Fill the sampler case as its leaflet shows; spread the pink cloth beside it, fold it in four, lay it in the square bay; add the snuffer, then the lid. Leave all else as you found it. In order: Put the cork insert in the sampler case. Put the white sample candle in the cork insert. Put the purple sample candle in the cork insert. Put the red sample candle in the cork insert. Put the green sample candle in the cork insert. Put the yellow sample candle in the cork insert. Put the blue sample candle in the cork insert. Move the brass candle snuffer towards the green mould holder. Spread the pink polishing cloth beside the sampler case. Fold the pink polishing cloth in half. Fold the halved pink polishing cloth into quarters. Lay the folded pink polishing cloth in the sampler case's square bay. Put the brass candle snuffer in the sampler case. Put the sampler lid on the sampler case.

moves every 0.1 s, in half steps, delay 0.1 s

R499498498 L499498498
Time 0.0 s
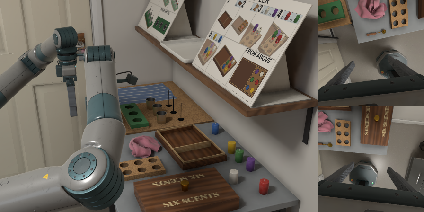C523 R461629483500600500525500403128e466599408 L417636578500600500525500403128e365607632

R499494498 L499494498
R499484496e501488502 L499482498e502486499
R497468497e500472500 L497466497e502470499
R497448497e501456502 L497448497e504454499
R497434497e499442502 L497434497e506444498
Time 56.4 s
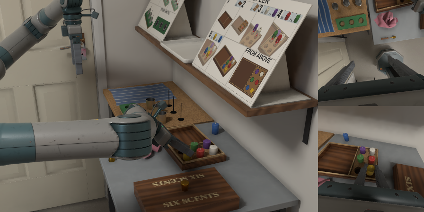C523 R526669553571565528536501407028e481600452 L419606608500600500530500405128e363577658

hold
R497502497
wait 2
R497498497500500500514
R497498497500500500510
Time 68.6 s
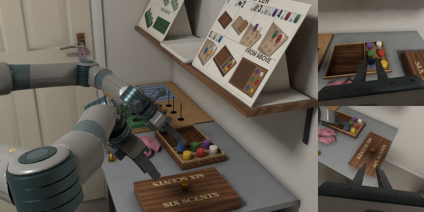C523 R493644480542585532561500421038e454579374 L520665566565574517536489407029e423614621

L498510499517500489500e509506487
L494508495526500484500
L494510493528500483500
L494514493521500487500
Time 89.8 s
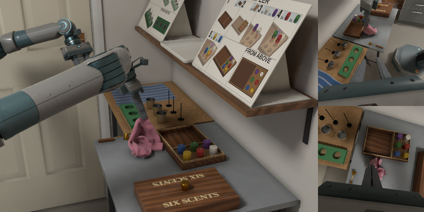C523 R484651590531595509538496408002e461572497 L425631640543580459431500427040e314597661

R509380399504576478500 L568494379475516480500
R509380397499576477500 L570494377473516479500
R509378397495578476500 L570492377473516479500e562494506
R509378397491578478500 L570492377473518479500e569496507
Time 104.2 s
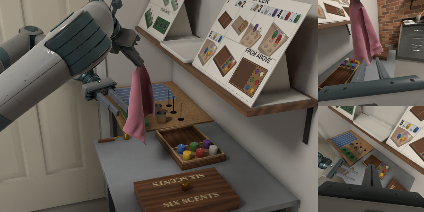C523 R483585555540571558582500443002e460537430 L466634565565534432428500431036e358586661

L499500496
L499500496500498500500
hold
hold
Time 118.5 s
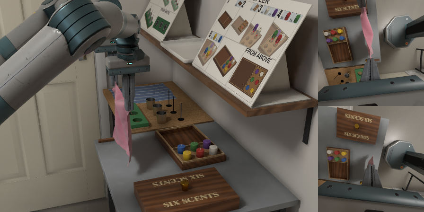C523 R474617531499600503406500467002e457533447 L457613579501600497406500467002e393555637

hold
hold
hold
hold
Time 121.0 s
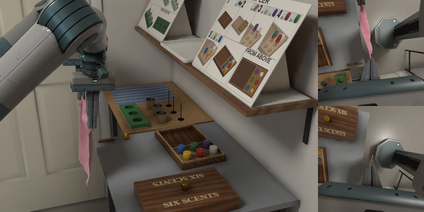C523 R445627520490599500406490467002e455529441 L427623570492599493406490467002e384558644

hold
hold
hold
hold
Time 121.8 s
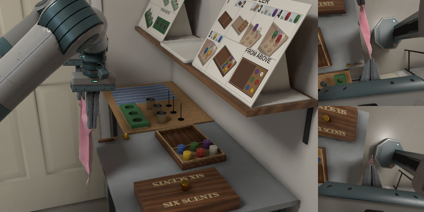C523 R445627520489599500406490467002e455530440 L427623570491599493406489467002e384558643

hold
hold
hold
hold
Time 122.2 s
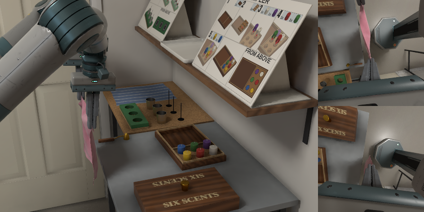C523 R445627520489599500406490467002e455530440 L427623570491599493406489467002e384558643

hold
hold
hold
hold
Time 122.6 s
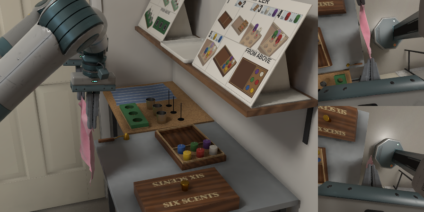C523 R445627520489599500406490467002e455530440 L427623570491599493406489467002e384558643

hold
hold
hold
hold
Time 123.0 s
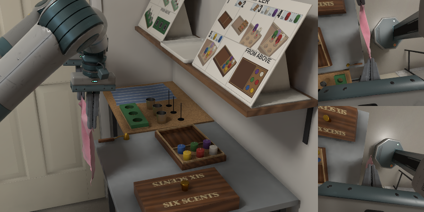C523 R445627520489599500406490467002e455530440 L427623570491599493406489467002e384558643

hold
R498500499 L498500499
R495516497497500505500e509510510 L498516499499500504500
R493538496497500509500e522524516 L495538497497500509500
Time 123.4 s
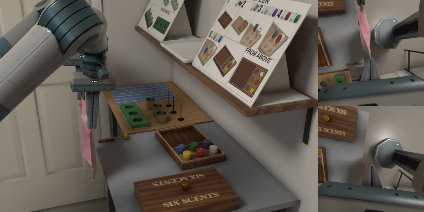C523 R445627520489599500406490467002e455530440 L427623570491599493406489467002e384558643

R490572495493500519500e541552525 L493574496493498519500
R489602493493500525500e557578531 L493602496490498524500
R496620495492500528500 L500622500490498528500
R510624499491502526500 L514628506491500526500e546582501
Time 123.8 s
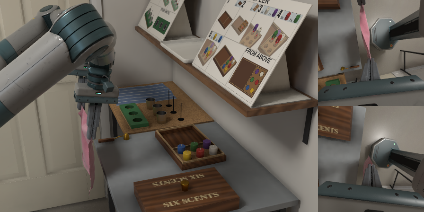C523 R444638520479598496408479467002e460536444 L426635570481598490408479467002e388564644

R536614510 L540620515e548574494
R560600520497500509500 L568604524e548564488
R585580527501500502500 L593588531e551556481
R600568533503500495500 L609576536503500495500e549546477
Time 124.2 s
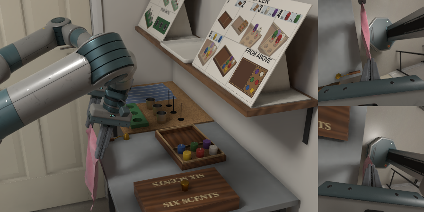C523 R450656522469595493410469469002e469551450 L433653572471595486410468469002e395576644

R608560534503500491500 L616566538503500491500e548540473
R611554536505500488500 L618560540e551536468
R611548536505500488500 L618552540503500491500e550536466
R609542536504500486500 L616546538503500491500e553532461
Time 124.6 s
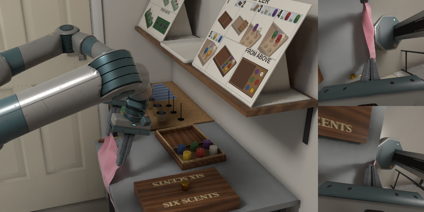C523 R467666528473596494409472468002e473562456 L452665579474596487410471468002e403583640

R607536537504500486500 L613538537e556532456
R607532537506500484500 L611534536e555528452
R605528536506500484500 L606530535503500495500
R600528535506500484500 L604530534
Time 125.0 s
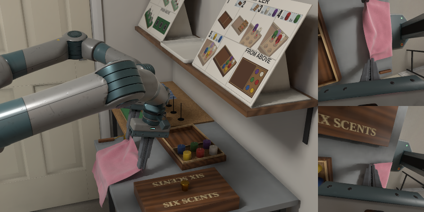C523 R484673534479598496408479468002e475570462 L470672585476596488409473468002e411588634

R588528530506500484500 L592528529
R575526528506500486500 L578528525
R560524520504500486500 L562526519
R546520515505500488500 L546524513
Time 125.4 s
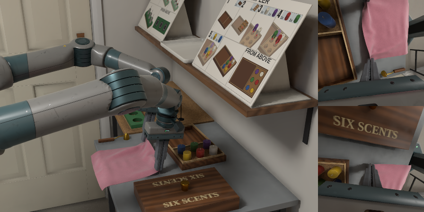C523 R497677538485599498407486467002e475576467 L483677589477597488409474468002e419593626

R528514508 L529516508
R514506504
hold
hold
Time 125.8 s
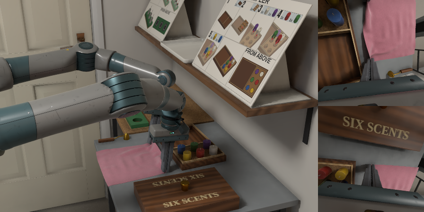C523 R503680540490600500406491467002e476579469 L489680591478597489409475468002e423597622

L498496499499500498500
hold
hold
L499498498
hold
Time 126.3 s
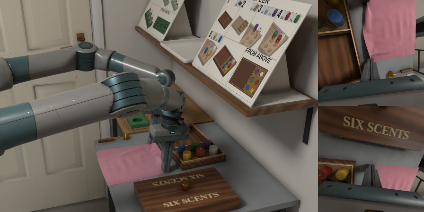C523 R503680541490600500406491467002e475579469 L489680591478597488408476468002e423597622

R499498498500500500536 L499498498500500500518
hold
L498498499
R498498499
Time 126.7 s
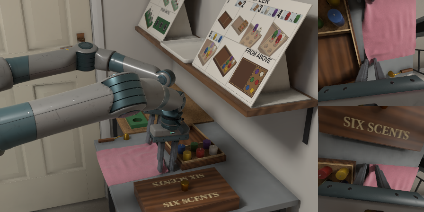C523 R503680541490600500406491467038e475579469 L489680591478597488408476468020e423597622

hold
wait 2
R499484498501500498500 L502480499503500495500
R499464498501500496500 L504458501504500486500e488468514
R497434497504500493500 L499428498503498476500e465444538
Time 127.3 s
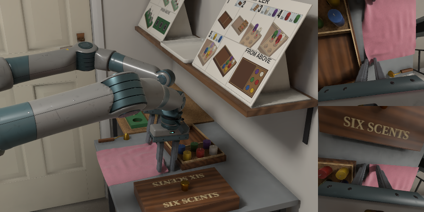C523 R503679541491600500406491467038e475579469 L489679592479597489408477468020e423597622

R488412493506500492500 L483410493501498468500
R459412487510500493500e488422452 L449410478490498467500
R428422482513500496500 L418422462479498471500
R403436477516500499500 L394436452472498475500
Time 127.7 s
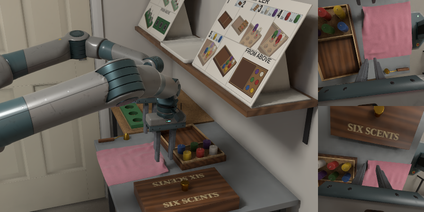C523 R501667540495600504406497467038e474569465 L486666590496599488406492467020e414587631

R394444475518500503500 L386444448468498478500e379500592
R406452478516500504500 L398452451471498481500e395502573
R423462481513500502500 L417460460475500487500
R450476486 L444474473483500491500
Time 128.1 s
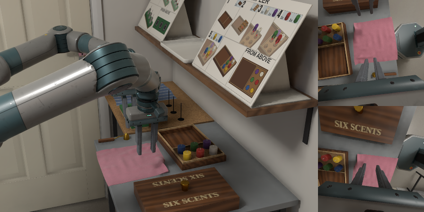C523 R485658536495599513406500467038e472557452 L470658583509596473406499467020e395585646

R471488492505500503500 L470486484
L487494491
hold
R497498497
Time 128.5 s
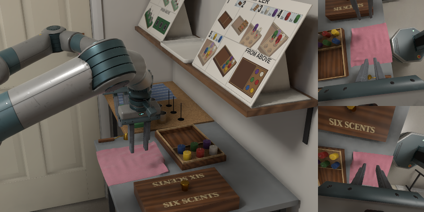C523 R481656535495599516406500467038e471554448 L465655580512594468406500467020e387585651

hold
hold
hold
R498498499500500500512 L498498499500500500530
hold
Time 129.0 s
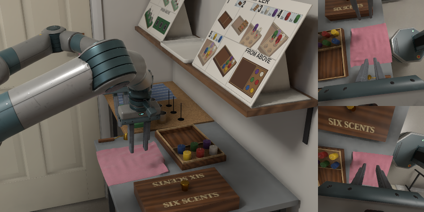C523 R480656535494599516406500467038e471554448 L464655580512594468406500467020e387586651

hold
hold
hold
hold
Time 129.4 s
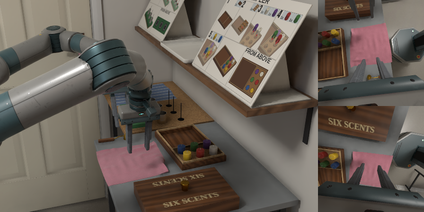C523 R480656535494599516406500467050e471554448 L464655580512594467406500467050e387586651

R499500498 L499500496
R498514501 L501514496
R495534504500502500500 L502534493500502500500
R492564509500504500500e512530528 L503566489
R491590511e516544539 L504592486500504500500
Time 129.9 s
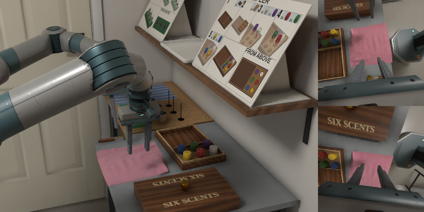C523 R480658536494599516406500467050e471555449 L464657580512594467406500467050e387587651

R489604514502504499500e517552543 L506604486500504500500
R489602514502504499500e516556541 L504602486500504500500
R492582507e520562523 L503582491
R496558499e520560504 L499558496
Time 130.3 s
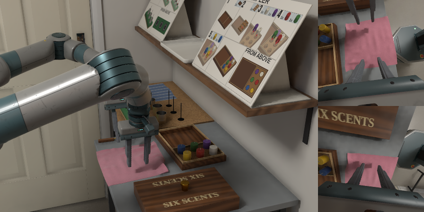C523 R479673538494599516405499469050e473562455 L465673578510594467405499469050e391594650

R500534487e517546487 L496532507
R504516478 L493516517
R504504480 L493504517
hold
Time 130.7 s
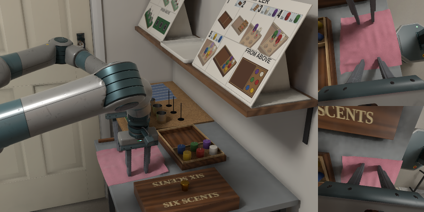C523 R479681537495598517405500469050e476569454 L465680579510594467405500470050e391598650

hold
hold
R499500496
hold
R499500496500500500490 L498500501502500499490
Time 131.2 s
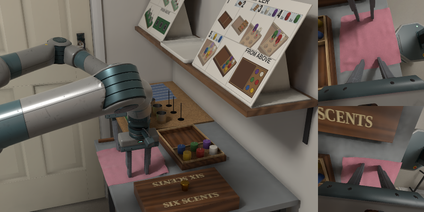C523 R479681536495598517405500469050e476569453 L465680580511594467405500469050e390598650

R499500496500500500490 L498500501502500499490
R499500496500500500490 L498502501502500499490
L500502500500500500490
L500502500500500500490
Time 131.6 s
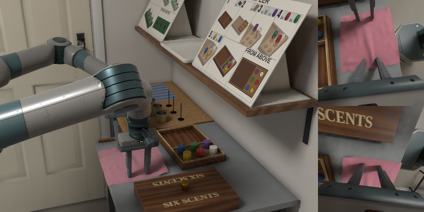C523 R479681536495598517405500469050e476569452 L465680580511594467405500470032e390598650

L500500500500500500490
R499500498498500501490 L498502499502500499490
R499500498498500501490 L498502499502500501490
R499500498500500500490 L498502499502500501494
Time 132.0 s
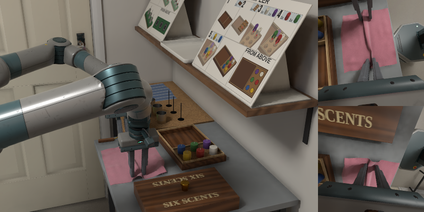C523 R479681536495598517405500469030e476569452 L465680580511594467405500470012e390598650

R499500498500500500490 L498500499501500502495
R499500498500500500490 L498500499500500500500
R499500498500500500490
R498500499500500500494
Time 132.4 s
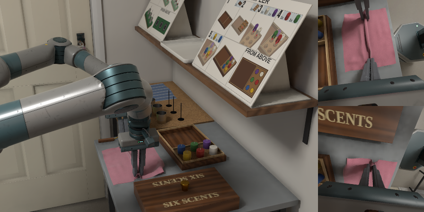C523 R479681536494598516405500469011e476569453 L465680580510594467405500470003e390598650

R498500499500500500494
hold
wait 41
R497490497 L497490497
R494472495 L493470496
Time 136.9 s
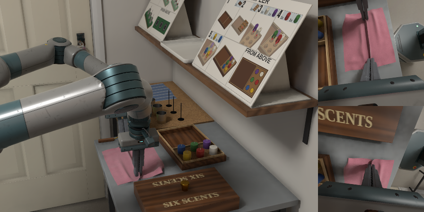C523 R479681536494598516405500470002e476569453 L465680580511594467405500470002e390598650

R488440493 L488438493e494468502
R480404489 L478402490e487448504
R469376486 L470376484
R459364483 L459362481
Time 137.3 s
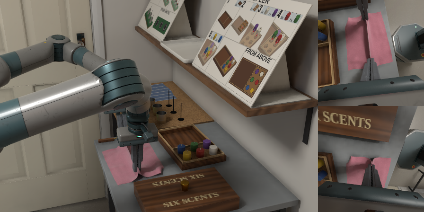C523 R478674535494598516405500469002e475564450 L464673580511594467405500469002e388594651

R444366481e464416465 L445366477
R427378478 L427376474
R408408473 L409408467
R390450468499500502500 L392450461499500504500e453472516
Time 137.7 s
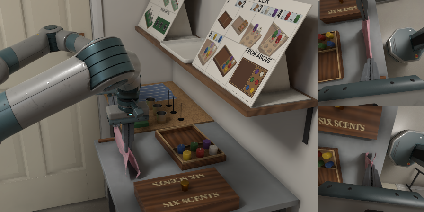C523 R470653533495598517405500470002e469550444 L456652577511594467405501469002e383584653

R408500473498500507500 L411502466498500509500
R454548485496500514500 L455548482496500514500
R511574501494500521500 L510574499494502521500
R554580513493500525500 L552580514491502526500
